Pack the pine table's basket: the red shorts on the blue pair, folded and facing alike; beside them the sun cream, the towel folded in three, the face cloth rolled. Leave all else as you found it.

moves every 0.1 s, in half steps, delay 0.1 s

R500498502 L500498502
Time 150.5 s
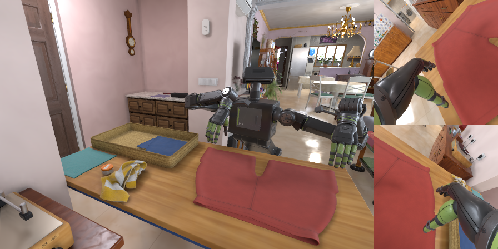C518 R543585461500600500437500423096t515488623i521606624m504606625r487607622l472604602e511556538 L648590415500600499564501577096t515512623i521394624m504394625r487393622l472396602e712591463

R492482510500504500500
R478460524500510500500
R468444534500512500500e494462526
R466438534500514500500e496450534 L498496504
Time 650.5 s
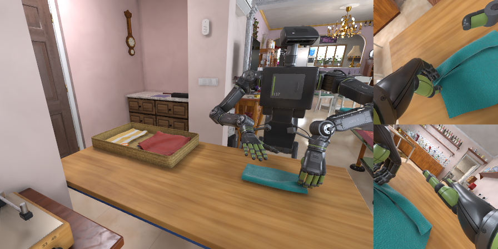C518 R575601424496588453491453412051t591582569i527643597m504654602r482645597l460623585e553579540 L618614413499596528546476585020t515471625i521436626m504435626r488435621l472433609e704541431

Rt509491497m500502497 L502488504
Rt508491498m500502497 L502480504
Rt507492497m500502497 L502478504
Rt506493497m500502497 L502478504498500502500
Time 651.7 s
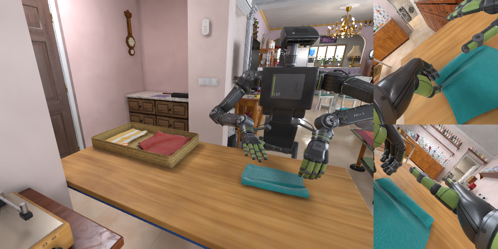C518 R575601424496588453491453412075t612557559i527644597m504650606r482645597l460623585e553579540 L618604411485599506560504580020t515471625i521436626m504436626r488435621l472433609e714539431

Rt504492496m500502497 L498496502482512514500
Rt504492496m500502497 L498494502482510514500
Rt503492496m500502497 L498494504482510514500
Rt503492497m500502497 L498494502482512512500
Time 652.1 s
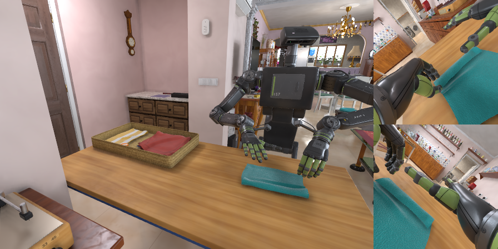C518 R575601423496588453491453412084t617547555i527644597m504649608r482645597l460623585e553579540 L616602411475597494565521573020t515471625i521436626m504436626r488435621l472433609e719542433

Rt502494497m500502497 L498496504482512512500
Rt502495498m500502497 L498494502482510514500
Rt502493496 L498494502482510514500
Rt502491496m500502498 L498496502482510512500
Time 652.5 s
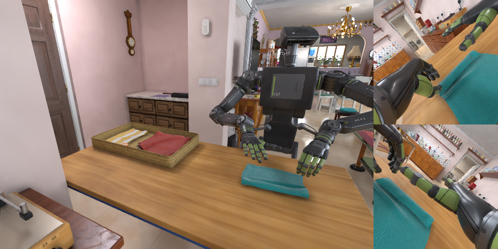C518 R575601424496588453491453412091t619539551i527644597m504648609r482645597l460623585e553579540 L615602411465592484568537564020t515471625i521436626m504436626r488435621l472433609e723547435

Rt502493497 L500498502488506508500
Rt502494497
Rt502493495m500502498
Rt501492496m500502498
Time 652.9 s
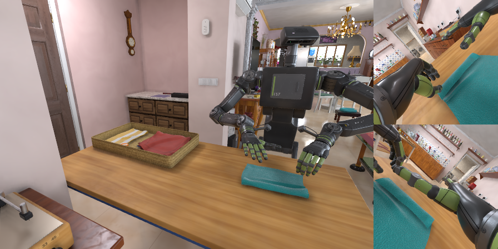C518 R575601424496588453491453412096t622531547i527644597m504649607r482645597l460623585e553579540 L615601411460589479568544558020t515471625i521436626m504436626r488435621l472433609e726551437

Rt501493497m500502498 Lt501500500i500499500
Rt501494498m500502498 Lt515493499i501487501m500495501r500499500
Rm500502498 Lt539477491i502459497m499472505r499488503l498495501
Rm500502498 Lt549458476i504438484m500441498r497457500l494482499
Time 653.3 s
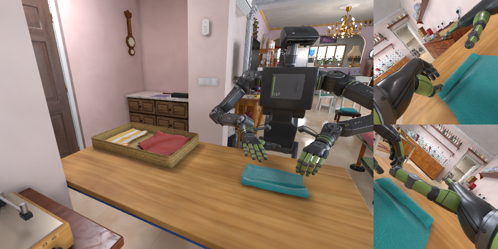C518 R575601423496588453491453412096t623522543i527644597m504651605r482645597l460623585e553579539 L615601411460589479568544559023t523468625i522428626m504433626r488435622l472433609e726551437

Rm500502497 Lt536446461i504442476m500430484r496440490l490462491
Lt504444455i503463477m501443474r496437474l489456482
Rm500502497 Lt490463470i502482485m501469479l493467481
Rm500500499 Lt489483486i501491491m501487488l498484487
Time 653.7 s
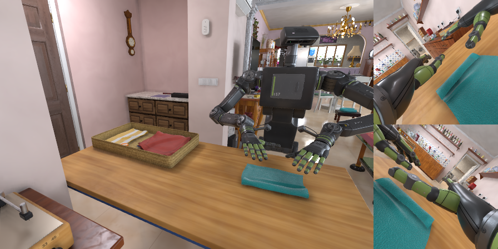C518 R575601423496588453491453412096t623521542i527644597m504653602r482645597l460623585e553579540 L615601411460589479568544559032t567406580i526363603m504356611r483366608l461390598e726551437

Lt493496499m500494494r500494494l500493493
Lt496499501r500498498l501499499
Rm500500501 Ll500497497
Rm500499501 Lr500499499l500497497
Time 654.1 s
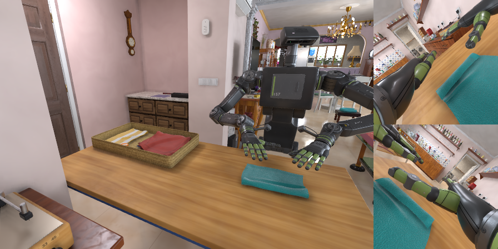C518 R575601423496588453491453412096t623521542i527644597m504653602r482645597l460623585e553579540 L615601411460589479568544559030t556397575i527357597m504346602r482356598l461380588e726551437

Rm500500501
hold
Rm500501499
Rm500501498
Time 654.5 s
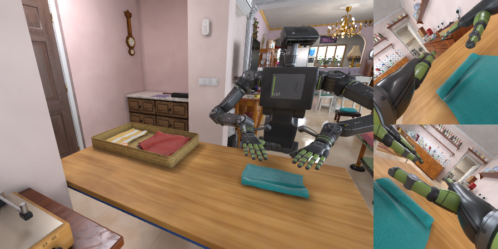C518 R575601423496588453491453412096t623521542i527644597m504654602r482645597l460623585e553579540 L615601411460589479568544559030t555396575i527357597m504346602r482355597l460377585e726551437

hold
Rm500499500
Rm500499501
hold
Rm500499501
Rm500500501
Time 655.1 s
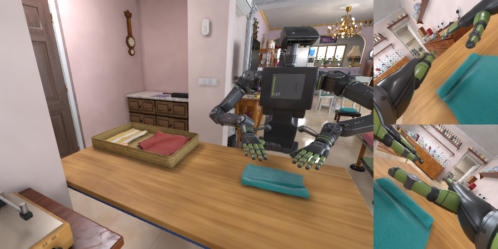C518 R575601423496588453491453412096t623521542i527644597m504653602r482645597l460623585e553579540 L615601411460589479568544559030t555396575i527357597m504346602r482355597l460377585e726551437

hold
Rt496492514i499495506m500498502
Rt481479542i497484516m500487511r501495506l501499502
Rt455471562i496474522m500473518r503484514l503496505
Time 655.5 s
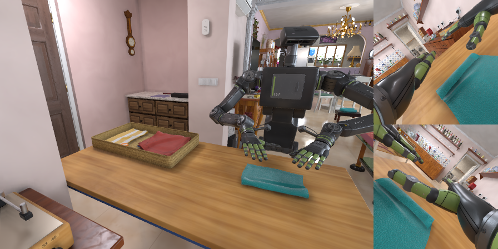C518 R575601423496588453491453412096t621517550i526641600m504651604r482645597l460623585e553579540 L615601411460589479568544559030t555396575i527357597m504346602r482355597l460377585e726551437

Rt427474561i495468521m500461519r504476518l507489512
Rt412487541m500469512r504471517l509488512
Rm500481505r502483509l508486512
Ri500497501m500492501r501487505l505491506
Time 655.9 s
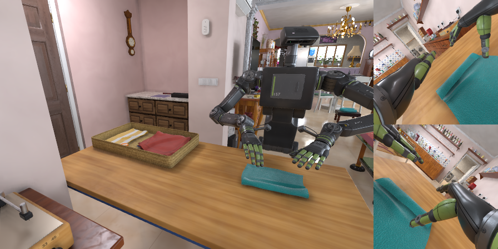C518 R575601423496588453491453412096t536487622i521607624m504612625r487616618l468612597e553579540 L615601411460589479568544559030t555396575i527357597m504346602r482355597l460377585e726551437

Rt488501500r501493502l503496503
Rl502499501 Lt501500500
Rl501498501 Lt510507504i499505506m500503503r500501501
Rl500499501 Lt522532520i497512513m500512511r501506506l500501501
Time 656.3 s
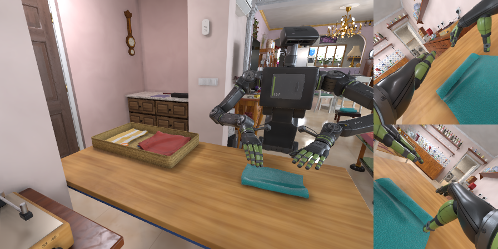C518 R575601423496588453491453412096t515488623i521603625m505607625r488607621l472605602e553579540 L615601411460589479568544559030t556397575i527357597m504346602r482355597l460377585e726551437

Lt514562538i495527522m500527518r503514512l503506507
Lt481586545i496528520m500534517r504527519l508512513
Lt442587530i497520512m500529512r504527517l510515514
Lt449554514i499514506m500519506r502522511l507510509
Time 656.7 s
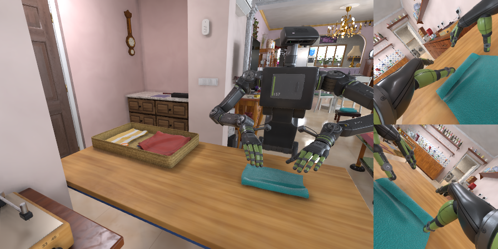C518 R575601423496588453491453412096t515488623i521603625m505606625r488607621l472605602e553579540 L615601411460589479568544559072t563468619i522384620m504378621r486375614l466385594e726551437

Lt466529499i499507503m500512503r501513505l503504503
Lt489512497l502504503
Lt494507498
Lt497503499
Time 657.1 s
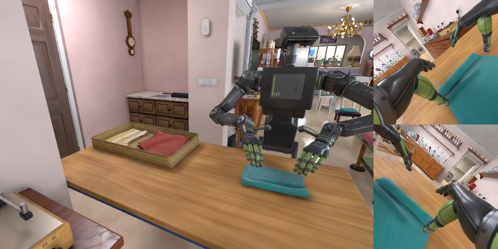C518 R575601423496588453491453412096t515488623i521603625m505606625r488607621l472605602e553579540 L615601411460589479568544559096t518511624i521393624m504393626r487393621l471395602e726551437

hold
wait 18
R500498500t500502501i500499500m499499500r500498500l500499501 Lt500499500i500501500m500501499r500502500l500501500
R500500498504502498500t500517501i500488500m499488500r500487500l501491505 L500500504500498502500t500488501i500512501m500512499r500513500l500509505
R498504496508506494500i500489500 L500502504500496504500i500514501l500508504
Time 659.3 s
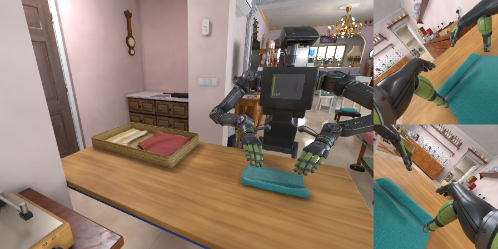C518 R575601423496588454491453412096t515488623i521603625m504606625r488606621l472604602e553579539 L615601411460589479568544559096t515512623i521394624m504394625r487394621l472396602e726551437

R498506496510506490500t500513500i500491499m500488500r500487500l501490505 L500504504500494504500t499485500i500514500m500513500r500512500
R498506496510506490500t500511500i500491500m500488500r500487500l500489503 L500506506500494504500t499487500i500512500m500513500r500513500l501510504
R498506496510506492500t500507500i500488500m500488500r500487500l500489502 L500506506500494504500t500486500i500513500m500513500r500513500l500513502
R498504496510506490500t500507500i500488500m500488500r500489500 L502506506500494506500t500493500i500506500m500512500r500512500l500512501
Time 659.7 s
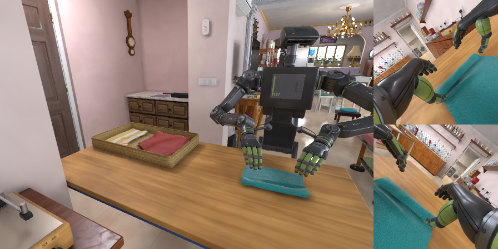C518 R574603422500592460485460410069t515506624i521590625m504591625r488590621l473591608e554578536 L615602411458588478565546561069t515495624i521412625m504410625r487410621l473408608e726554439

R498504496510506490500t500505500i500496500m500495500r500495500l500495500 L502504504500494506500t500495500i500505500m500505500r500505500l500503500
R496506496510506492500i500497500m500495500r500497500l500496500 L502506506500494504500t500501500i500501500m500500501r500503500l500502499
R498506496510506492500t500499500i500499500m501500500 L500506506500494504500t500496500i500503500m500499500l500501500
R498506496510506490500t500503500i500496500m500498500l500499500 L500506506500494504500t500497500m500502500
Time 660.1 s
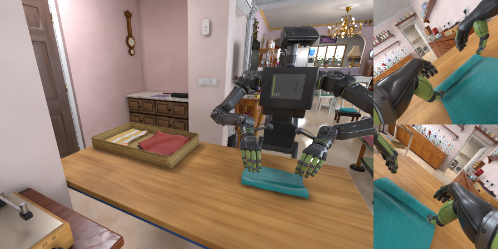C518 R574604421504594467478469408051t515514624i521580626m504581625r488580621l473582609e554577533 L615604412456587476560548564053t515487624i521420625m504420625r487420621l473417609e726558440

R496506496510506490500t500502500i500499500m500498500 L500506504500492504500t500495500i500502500m500502500
R496506496510506490500t500505500i500497500 L500504504498492506500t500499500m500502500
R498506496510506492500t500501500i500501500 L500504506498494506500t500495500i500503500e496510504
R498506496510506492500 L500506506500494504500t500501500i501500500
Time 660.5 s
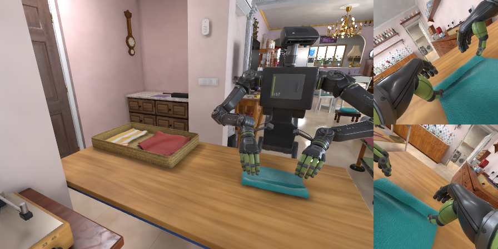C518 R573606420511596474472478407047t515516624i521577626m504578625r488579621l473580609e555576530 L615606412454585474555550567047t515484624i521422625m504421625r487421621l473419609e726562442

R496506496510506490500t500499500 L500506504500494504500t500501500
R496506496510506490500 L502506504500494504500i500499500
R498506496510506492500 L502504506500494504500
R498504498508506492500 L500506506500494504500
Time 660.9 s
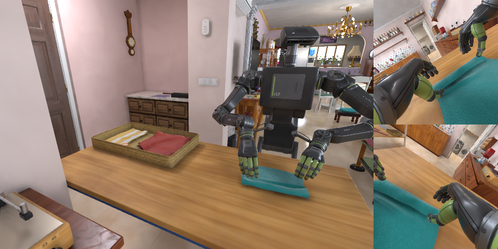C518 R573608419516597481466487407047t515516624i521577626m504578625r488579621l473580609e556575526 L615607413453583472550552569047t515484624i522422625m504422625r487421621l473419609e725564444

R498502500506504494500 L500512506
L500518504498500502500
L500520502
L502522502
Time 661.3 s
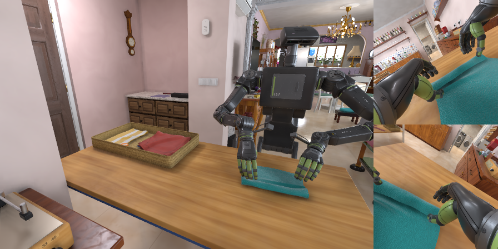C518 R573610419520597485463493407047t515516624i521578626m504578625r488579621l473580609e557574524 L615610414452582470547553571047t515484624i521422625m504422625r487421621l473419609e725567445

L502522502498500502500
L502520504
L502510508
L504502512
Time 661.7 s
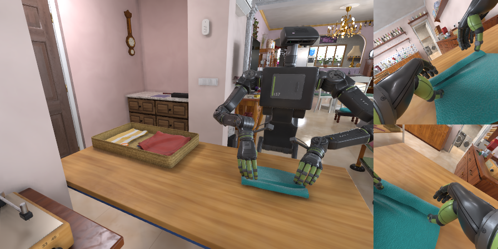C518 R573609419520597485463493407047t515516624i521578626m504578625r488579621l473580609e557574524 L615615414451582470547554570047t515484624i521422625m504422625r487421621l473419609e725570448

L506500514
L508498514
L508498514t500503500
L506500514t500503501
